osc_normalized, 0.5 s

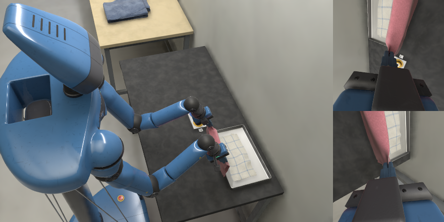R 616 -129 189, 51 -2 -86, 86 -3 51, 3. L 624 91 189, 51 -1 -86, -86 3 -51, 2. Base. Camera 124 -770 1508, 18 59 -78, 96 -27 2

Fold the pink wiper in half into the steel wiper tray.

[0.708, -0.071, -0.014, -0.003, -0.131, 0.043, 1.00, 0.675, -0.072, -0.012, -0.002, -0.126, 0.042, 1.00, 0.000, 0.000, 0.000]
